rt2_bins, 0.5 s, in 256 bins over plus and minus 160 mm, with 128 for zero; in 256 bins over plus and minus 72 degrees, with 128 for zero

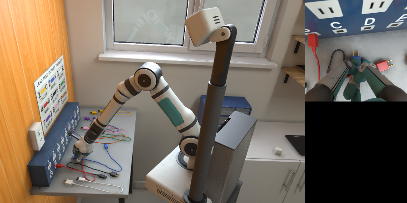R 630 230 20, 46 28 -84, -28 -85 -44, 22, tips 0 24 109, -22 9 81, 14 20 147, 4 -8 128, -23 -7 146. Base. Camera -285 825 944, 51 -71 -48, -80 -60 5

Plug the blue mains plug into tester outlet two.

0 128 128 128 128 128 128 235 128 128 128 128 128 128 116 112 118 128 128 128 148 134 118 128 128 128
